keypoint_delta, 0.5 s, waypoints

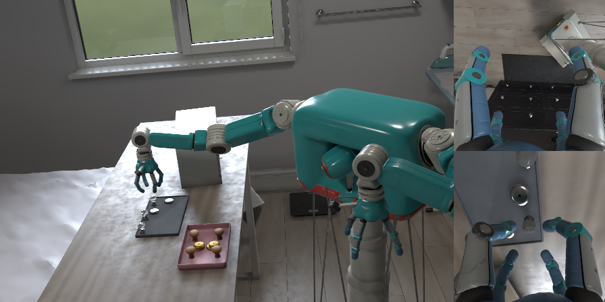R -401 975 1896, 0 100 0, -55 0 84, 53, tips 0 -33 123, 33 0 123, 0 34 123, -33 0 123. L 273 791 1140, 2 100 -1, -69 2 73, 126, tips 0 73 123, 73 0 123, 0 -73 123, -73 0 123. Base. Camera 1065, -4 41 91, 99 11 0

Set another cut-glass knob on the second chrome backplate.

R501539500494499511508499491t500507500i494500500m500493500r507500500 L500500500t500500500 B500500500
